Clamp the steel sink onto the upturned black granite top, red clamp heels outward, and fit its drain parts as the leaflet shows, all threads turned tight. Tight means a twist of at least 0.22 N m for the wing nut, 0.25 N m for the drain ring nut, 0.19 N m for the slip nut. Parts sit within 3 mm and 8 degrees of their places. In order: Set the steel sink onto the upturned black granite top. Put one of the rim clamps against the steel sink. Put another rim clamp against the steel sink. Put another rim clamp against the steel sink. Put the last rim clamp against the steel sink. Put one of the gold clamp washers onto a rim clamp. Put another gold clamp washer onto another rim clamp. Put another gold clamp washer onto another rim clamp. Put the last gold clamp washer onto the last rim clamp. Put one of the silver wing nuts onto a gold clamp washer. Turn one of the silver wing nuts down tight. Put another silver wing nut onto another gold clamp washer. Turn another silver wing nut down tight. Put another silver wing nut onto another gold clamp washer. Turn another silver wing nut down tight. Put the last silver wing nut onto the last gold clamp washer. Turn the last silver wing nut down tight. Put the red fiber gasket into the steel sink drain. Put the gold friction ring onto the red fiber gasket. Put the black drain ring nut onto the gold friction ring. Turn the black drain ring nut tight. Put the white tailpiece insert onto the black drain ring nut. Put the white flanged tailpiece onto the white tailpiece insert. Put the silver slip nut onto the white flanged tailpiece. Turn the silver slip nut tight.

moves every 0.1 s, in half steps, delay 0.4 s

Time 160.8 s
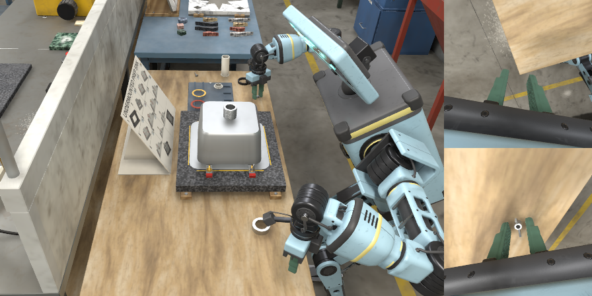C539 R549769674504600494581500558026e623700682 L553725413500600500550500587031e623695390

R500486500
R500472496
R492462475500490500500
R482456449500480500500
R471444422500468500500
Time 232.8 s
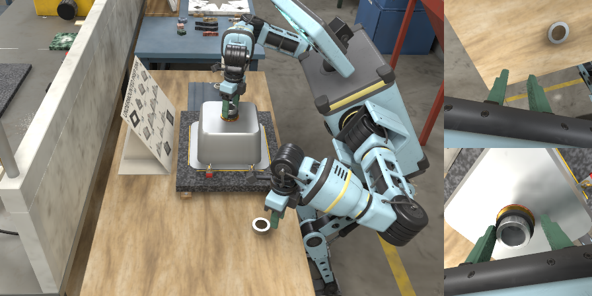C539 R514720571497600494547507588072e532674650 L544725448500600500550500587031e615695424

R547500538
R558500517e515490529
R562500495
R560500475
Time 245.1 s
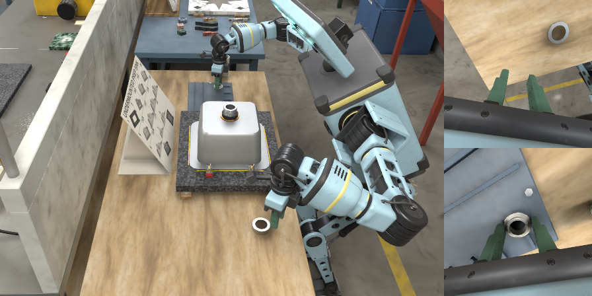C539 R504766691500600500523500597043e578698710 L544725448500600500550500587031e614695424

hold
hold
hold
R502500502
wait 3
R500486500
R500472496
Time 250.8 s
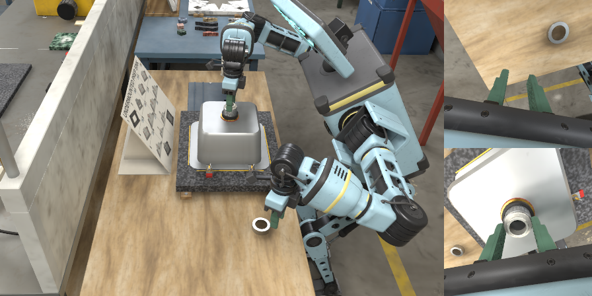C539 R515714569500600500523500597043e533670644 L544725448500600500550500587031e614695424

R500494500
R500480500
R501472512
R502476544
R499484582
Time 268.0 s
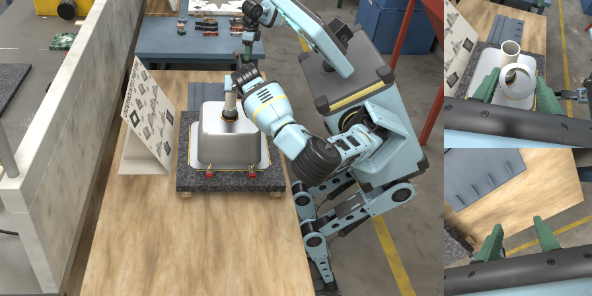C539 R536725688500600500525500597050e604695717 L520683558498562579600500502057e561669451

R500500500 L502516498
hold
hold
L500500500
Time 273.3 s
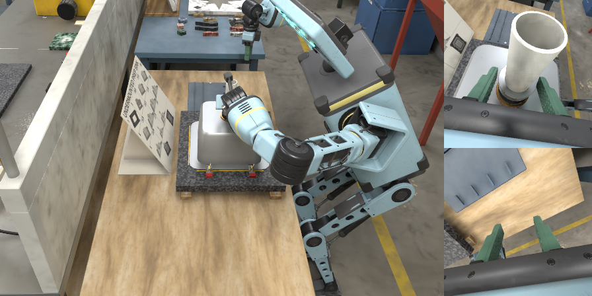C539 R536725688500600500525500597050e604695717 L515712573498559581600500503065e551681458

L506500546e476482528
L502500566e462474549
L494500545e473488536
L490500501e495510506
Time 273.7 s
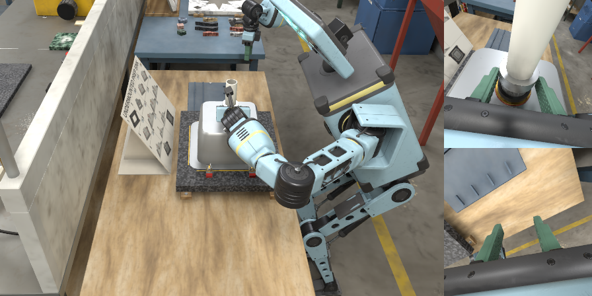C539 R536725688500600500525500597050e604695717 L515715572497539592600500503060e554695452

L492500451e523518468
L500498434
L508498457
L512500501
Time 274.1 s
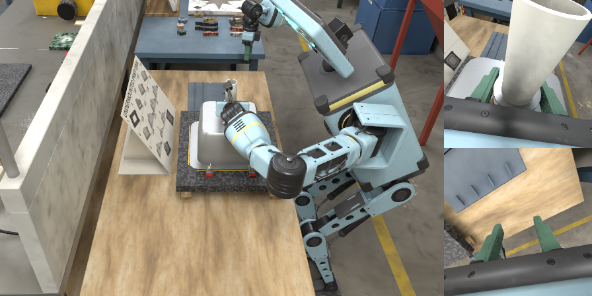C539 R536725689500600500525500597050e604695717 L515715581497539592600500503060e548692459

L508502549
L502500568
L494500545
L490500501e496500504
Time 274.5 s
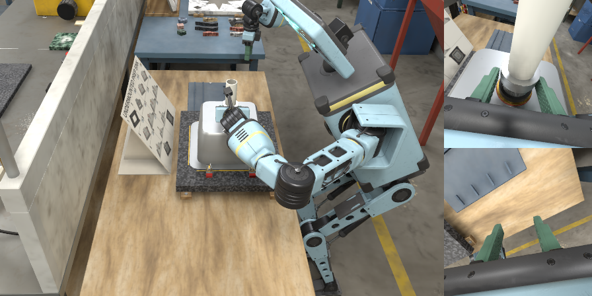C539 R536725688500600500525500597050e604695717 L515715571497539592600500503060e554695452

L494500452e522508472
L500500434e536512455
L508500455
L514500501
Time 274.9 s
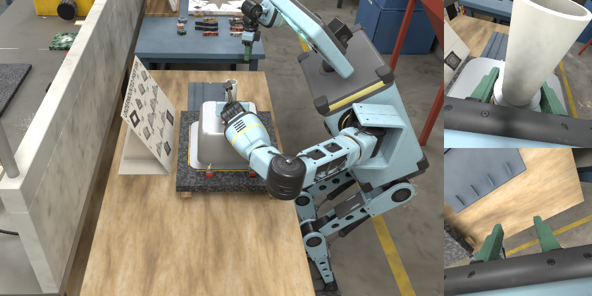C539 R536725688500600500525500597050e604695717 L515715581497539592600500503060e548693459

L508500549
L502500570
L494500545
L490500499
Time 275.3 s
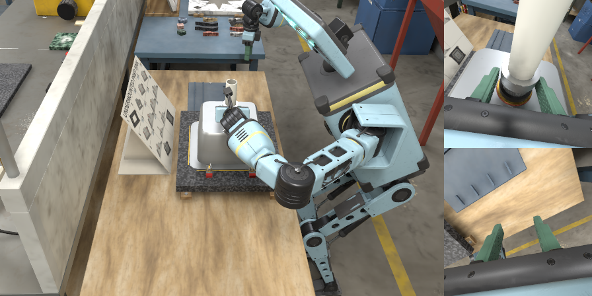C539 R536725688500600500525500597050e604695717 L515715571497539592600500503060e554694452

L492500451e522510472
L498498434
L508498457
L512500501
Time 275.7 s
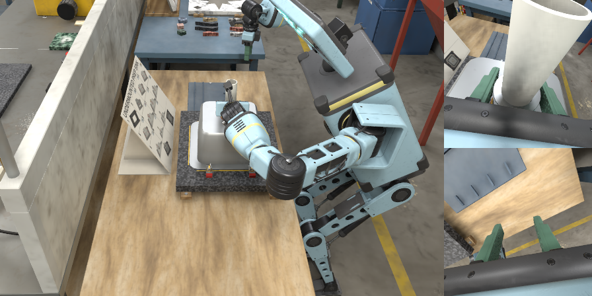C539 R536725689500600500525500597050e604695717 L515715581497539592600500503060e548693459

L508500549
L502500568
L494500545
L490500501e496500504
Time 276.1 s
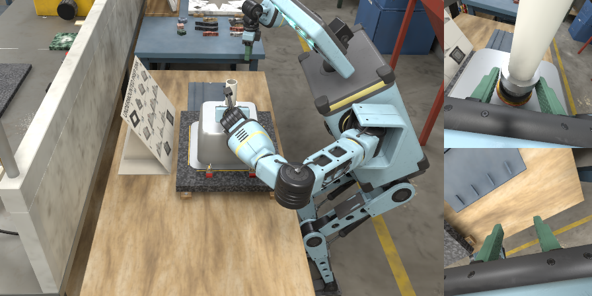C539 R536725688500600500525500597050e604695717 L515715571497539592600500503060e554695452

L492500453e523512468
L500498434e534514457
L508498455
L512500501
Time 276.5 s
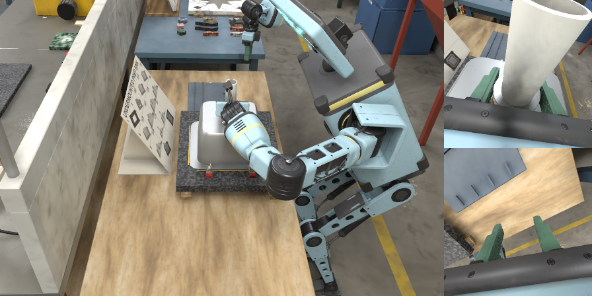C539 R536725689500600500525500597050e604695717 L515715581497539592600500503060e548693459

L508502549
L502500568
L494500545
L490500501e495500508
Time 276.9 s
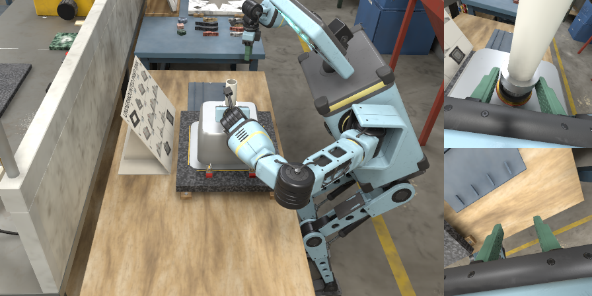C539 R536725688500600500525500597050e604695717 L515715571497539592600500503060e554695452

L492500451e524508470
L500500434
L508500457
L512500501
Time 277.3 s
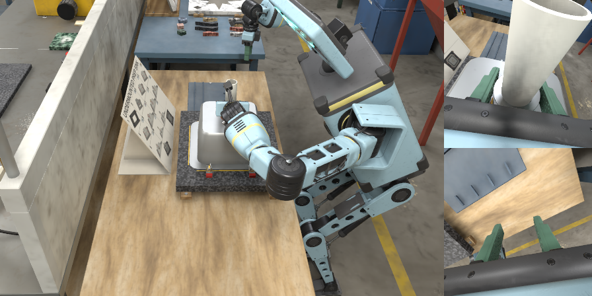C539 R536725689500600500525500597050e604695717 L515715581497539592600500503060e548693459

L508500549
L502500568
L494500545
L490498499
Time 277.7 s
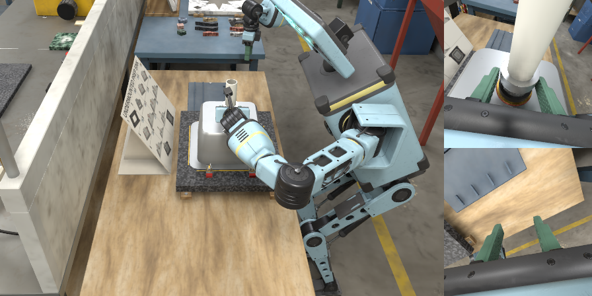C539 R536725688500600500525500597050e604695717 L515715571497539592600500503060e554695452

L494498450e525510466
L498498434e534510457
L508500457e527504468
L514500501
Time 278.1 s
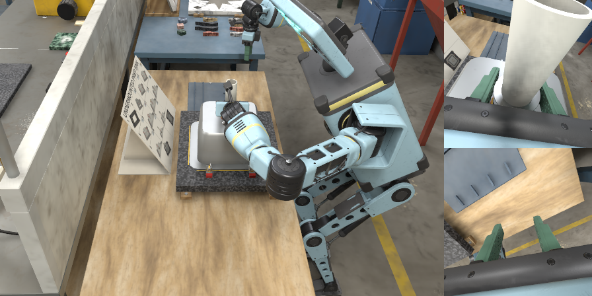C539 R536725688500600500525500597050e604695717 L515716581497539592600500503060e548693459

L508500549
L502500568
L494500545
L488500499
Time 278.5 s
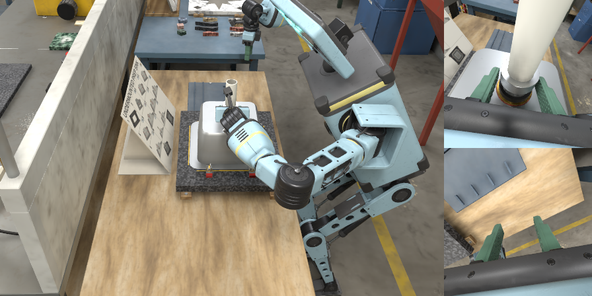C539 R536725688500600500525500597050e604695717 L515715571497539592600500503060e554695452

L492500451e522510472
L498500434
L508500457
L514500501
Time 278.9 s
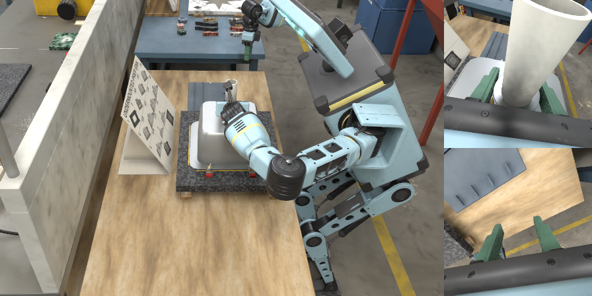C539 R536725689500600500525500597050e604695717 L515715581497539592600500503060e548693459

L508500549
L502500568
L494500545
L488498499e496500504
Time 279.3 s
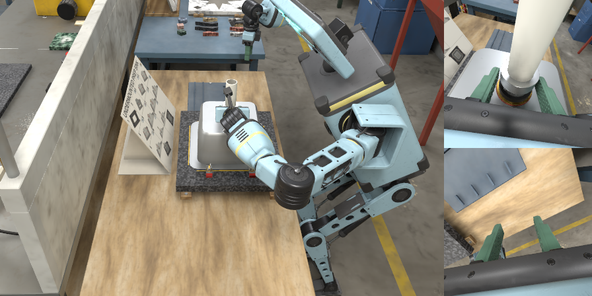C539 R536725688500600500525500597050e604695717 L515715571497539592600500503060e554695452

L492498451e522510472
L498498434e536514455
L508500457
L513500487
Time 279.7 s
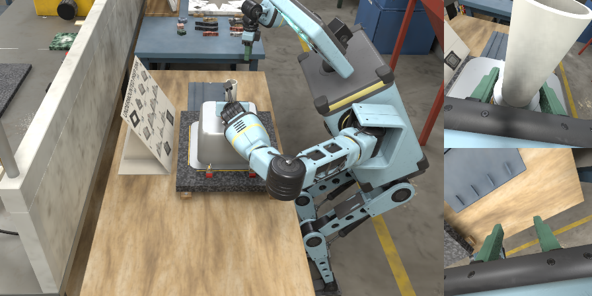C539 R536725689500600500525500597050e604695717 L515716581497539592600500503060e548694459

L510500499
L508500501
hold
hold
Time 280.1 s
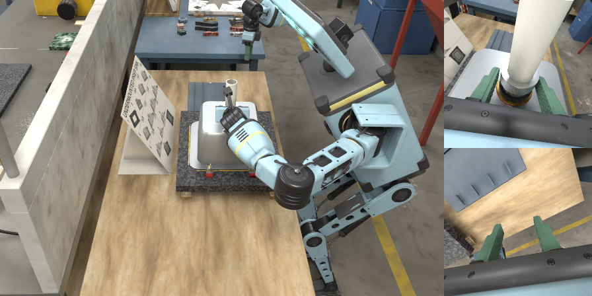C539 R536725688499600500525500597050e604695717 L515715571497539592600500503060e554695452

L505500540
L502500570
L497500558
L490500521e486494519
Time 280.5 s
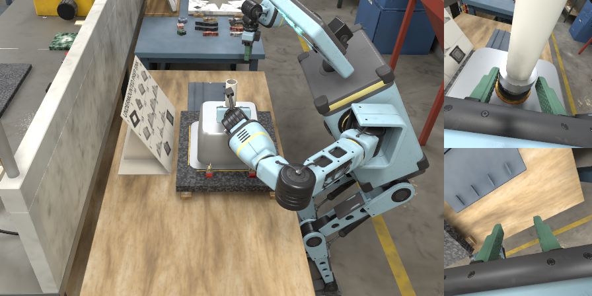C539 R536725688500600500525500597050e604695717 L515715571496539592600500504061e554695452

L490500483
L495500462
L499500470500500500500
L503500490
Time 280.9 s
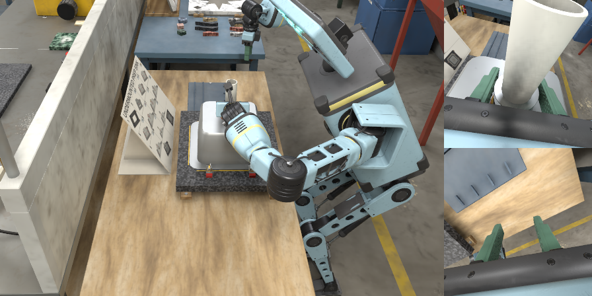C539 R536725688500600500525500597050e604695717 L515715580497539592600500503060e549694458

L504500498
hold
hold
hold
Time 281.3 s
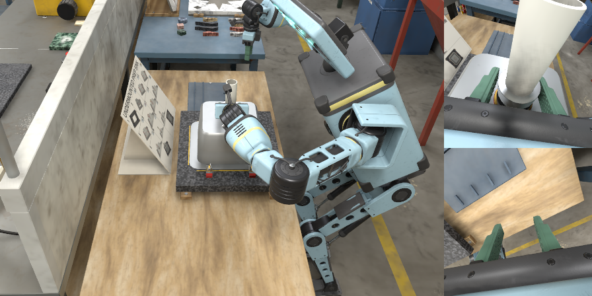C539 R536725688500600500525500597050e604695717 L514715576498539592600500503060e550695456

L500500500500500500492
hold
hold
hold
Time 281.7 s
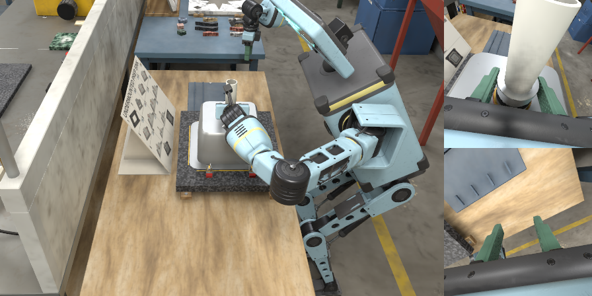C539 R536725688500600500525500597050e604695717 L515715576498539592600500503060e551694456

L500500502500502500492
L502498502500512500500
L502498502500522500500
L504496500500526500500
L504496498500526502500
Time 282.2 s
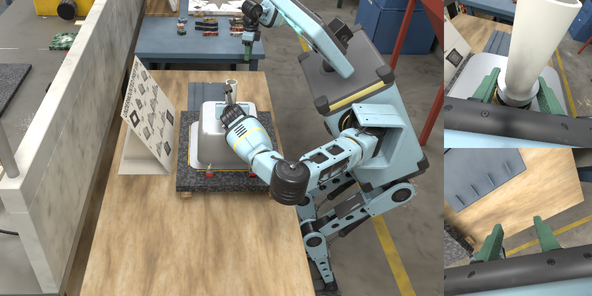C539 R536725688500600500525500597050e604695717 L515715576498539592600500503057e551694456

L504496498500526502500
L502498498500522502500
L502498498500514502500
L500498498
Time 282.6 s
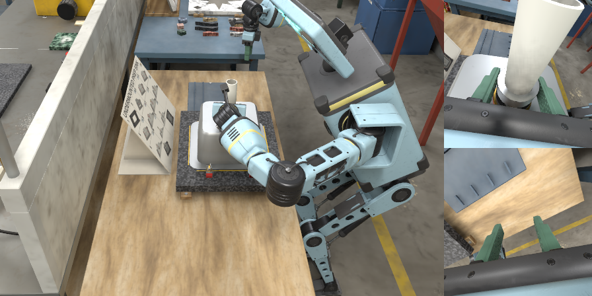C539 R536725688500600500525500597050e604695717 L515715576510539591599499489058e549699458

hold
hold
L500500500500500500500
hold
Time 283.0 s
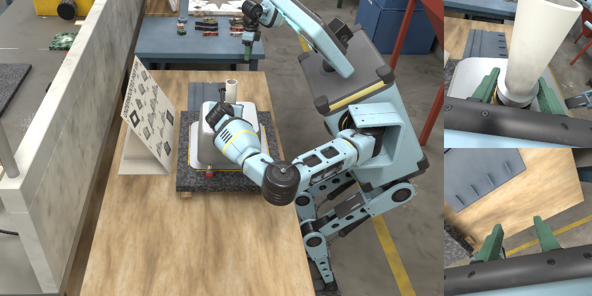C539 R536725688500600500525500597050e604695717 L516715576521539590597500478058e546702462

hold
hold
L500500498500500500515
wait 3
L500498496
L496496482500502500500
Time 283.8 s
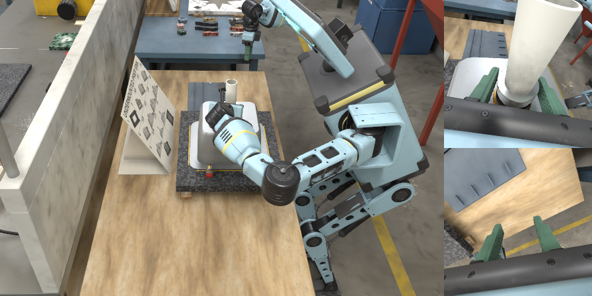C539 R536725688500600500525500597050e604695717 L516715576521539590597500478061e546702462

L491490463
L485484439
L481478419e529492461
L480476409e533488459
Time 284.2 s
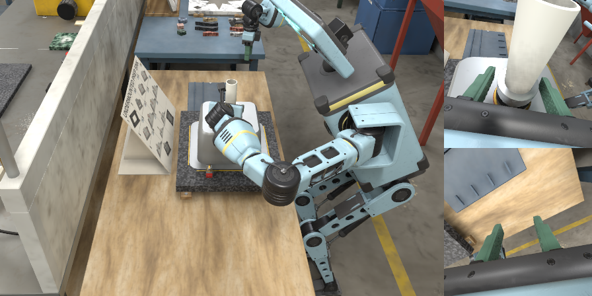C539 R536725688500600500525500597050e604695717 L516715575521539590597500477073e547702462

L480472407e531490463
L478472408e529490467
L478474408e524488474
L478474412
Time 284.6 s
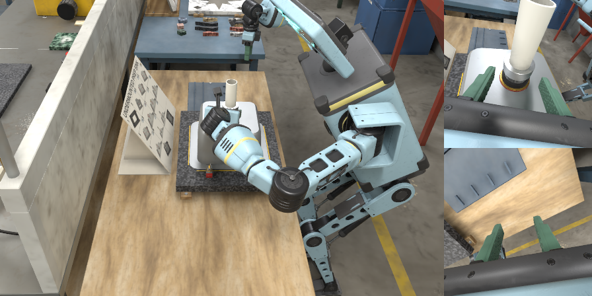C539 R536725688500600500525500597050e604695717 L512711561521539590597500477073e551702456

L481478423
L487486447
L493492470
L497496488
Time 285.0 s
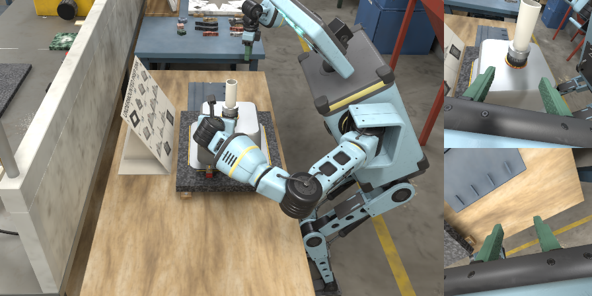C539 R536725688500600500525500597050e604695717 L507705540521539590597500477073e558699448

hold
hold
hold
hold
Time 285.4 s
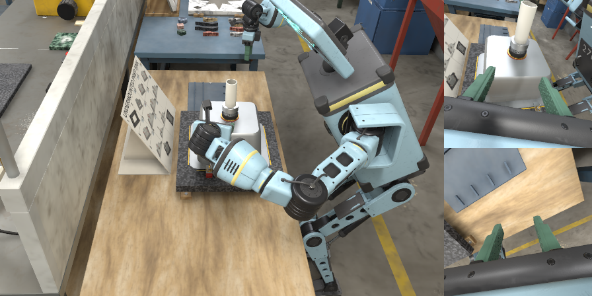C539 R536725688500600500525500597050e604695717 L505702530521539589597500477073e560699446

hold
hold
hold
hold
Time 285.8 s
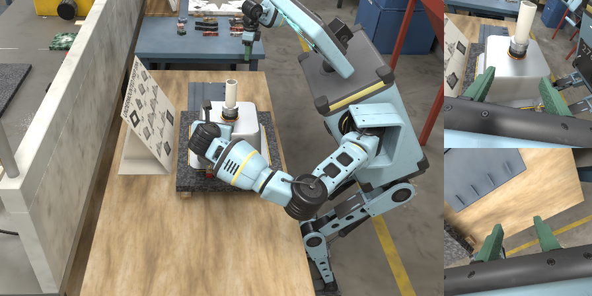C539 R536725688500600500525500597050e604695717 L505702530521539589597500477073e560699446

hold
hold
hold
hold
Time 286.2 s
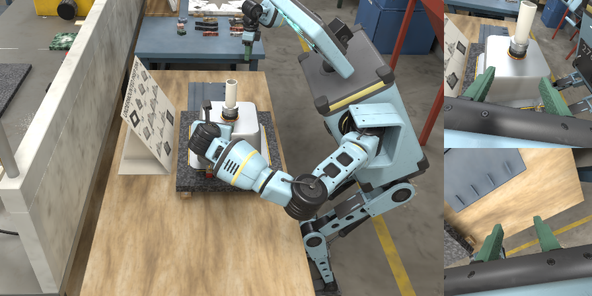C539 R536725688500600500525500597050e604695717 L505702530521539589597500477073e560699446

done
